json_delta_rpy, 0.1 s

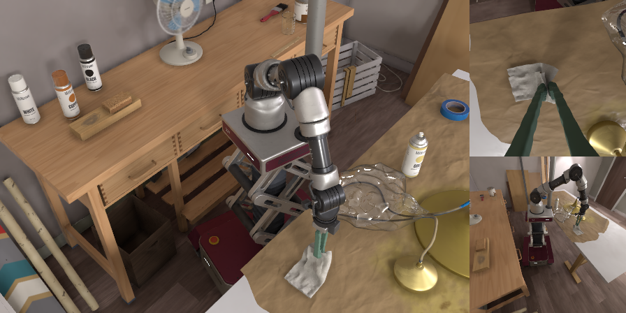R 153 508 842, 0 0 -100, -94 -34 0, 2. Camera 789 1157 2111, -34 -64 -69, -87 50 -3

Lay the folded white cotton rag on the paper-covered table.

{"arm": {"position": {"x": -12.2, "y": -4.3, "z": -8.5}, "grip": 0.00}}
